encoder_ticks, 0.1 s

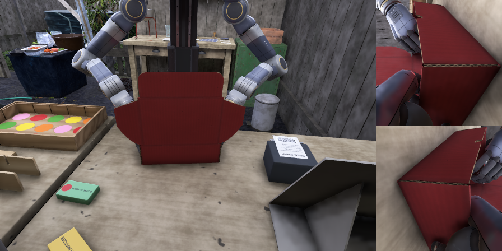R joints 75 44 -106 96 65 -35 -90, 493 -147 25, 68 -3 -73, -4 100 -7, 4, tips 11 38 123, 18 57 124, 4 56 124, -12 56 121, -27 57 109. L joints 71 40 -109 98 56 -27 -75, 491 83 38, 70 -5 -71, -3 100 -9, 27, tips 14 -26 123, 21 -69 125, 4 -66 124, -12 -66 122, -27 -69 110. Torso joints 587. Base. Camera 1078 -40 445, -87 6 -49, 5 100 2
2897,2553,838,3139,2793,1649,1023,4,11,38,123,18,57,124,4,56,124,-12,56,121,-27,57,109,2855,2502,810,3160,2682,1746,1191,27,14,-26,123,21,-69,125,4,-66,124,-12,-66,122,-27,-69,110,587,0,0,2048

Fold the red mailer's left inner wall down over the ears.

2901,2554,828,3127,2823,1667,977,0,15,70,106,19,39,116,4,49,121,-12,56,121,-27,57,109,2851,2504,812,3157,2687,1745,1191,7,17,-43,119,21,-59,123,4,-63,124,-13,-65,122,-28,-66,110,586,0,0,2048
